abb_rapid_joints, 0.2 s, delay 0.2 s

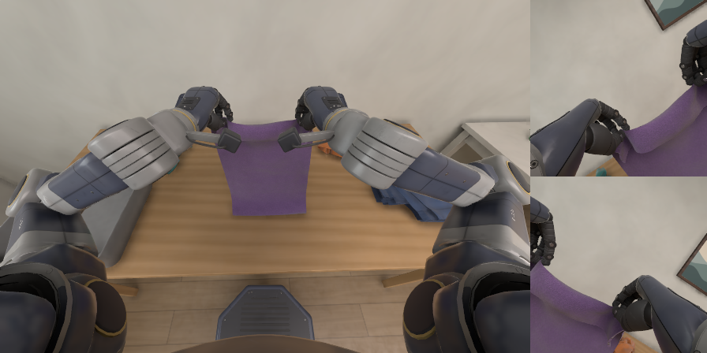R joints 39 84 -61 131 32 -92 70, 473 -86 1179, 58 15 -80, 80 6 59, 0, tips 17 49 121, 20 61 127, 3 55 125, -12 50 122, -27 51 109. L joints 41 80 -58 132 32 -92 64, 472 99 1179, 58 -16 -80, -80 6 -59, 0, tips 16 -47 122, 30 -54 125, 4 -56 126, -12 -49 122, -27 -51 109. Torso joints 572. Base. Head 0 52. Camera 109 0 1427, 62 0 -79, 0 -100 0
T_ROB_R: MoveAbsJ [39.1,84.4,-61.3,131.2,32.3,-92.2,69.7], vmax, fine, tool0;
T_ROB_R: g_MoveTo 0.0;
T_ROB_R: Set_thumb [16.9,48.9,120.8];
T_ROB_R: Set_index [20.2,61.0,126.5];
T_ROB_R: Set_middle [3.4,55.1,125.2];
T_ROB_R: Set_ring [-12.5,50.1,121.6];
T_ROB_R: Set_little [-27.3,51.5,109.3];
T_ROB_L: MoveAbsJ [40.8,80.1,-58.4,132.1,32.2,-91.8,64.5], vmax, fine, tool0;
T_ROB_L: g_MoveTo 0.0;
T_ROB_L: Set_thumb [16.4,-47.4,121.5];
T_ROB_L: Set_index [29.5,-53.7,125.2];
T_ROB_L: Set_middle [4.0,-56.2,125.6];
T_ROB_L: Set_ring [-12.1,-48.8,121.7];
T_ROB_L: Set_little [-27.5,-50.8,109.3];
Set_torso [572.2];
Set_base [0.0,0.0,0.0];
Set_head [-0.1,51.7];

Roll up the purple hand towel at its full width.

T_ROB_R: MoveAbsJ [40.4,76.4,-68.7,123.9,24.3,-81.7,65.7], vmax, fine, tool0;
T_ROB_R: Set_thumb [20.1,74.1,105.9];
T_ROB_R: Set_index [19.6,36.2,116.1];
T_ROB_R: Set_middle [4.5,45.0,120.0];
T_ROB_R: Set_little [-27.2,51.5,109.4];
T_ROB_L: MoveAbsJ [41.8,72.1,-65.5,124.5,24.9,-81.6,60.1], vmax, fine, tool0;
T_ROB_L: Set_thumb [19.7,-74.7,105.5];
T_ROB_L: Set_index [19.2,-36.4,117.0];
T_ROB_L: Set_middle [4.8,-43.9,119.5];
T_ROB_L: Set_ring [-12.1,-49.4,121.7];
T_ROB_L: Set_little [-27.4,-50.8,109.3];
Set_head [0.0,51.7];
